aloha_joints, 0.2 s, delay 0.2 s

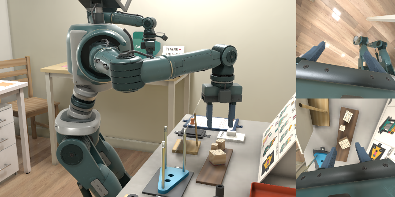R joints 86 80 -81 105 -89 95 -63, 404 -423 129, 0 1 -100, 100 -3 0, 53. L joints 37 117 -32 132 112 -82 25, 263 403 185, 0 0 -100, 0 -100 0, 110. Torso joints 386. Base. Camera 102 -1405 473, 8 96 -25, 100 -8 0
[0.646, 2.046, -0.552, 2.298, 1.947, -1.432, 0.429, 1.00, 1.500, 1.394, -1.407, 1.824, -1.556, 1.659, -1.106, 0.48, 0.386, 0.000, 0.000, 0.000]

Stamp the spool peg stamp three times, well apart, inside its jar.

[0.647, 2.046, -0.544, 2.296, 1.953, -1.439, 0.429, 1.00, 1.530, 1.239, -1.459, 1.837, -1.561, 1.646, -0.364, 0.49, 0.383, 0.000, 0.000, 0.000]
